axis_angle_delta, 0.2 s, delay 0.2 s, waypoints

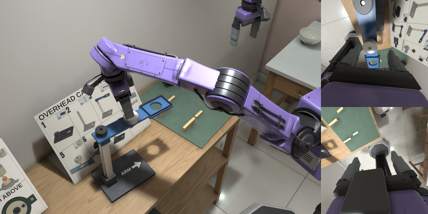R 488 37 385, 0 0 -100, 0 -100 0, 94. L 454 584 337, -3 -15 -99, 99 -16 0, 79. Camera -206 884 1024, 60 -40 -70, -55 -83 0

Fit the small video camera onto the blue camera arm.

right position: 0.1 -1.0 0.0; rotation: 0.04 0.00 -1.00 0.4
left position: 1.2 -0.9 0.0; rotation: -0.16 -0.06 -0.99 0.7
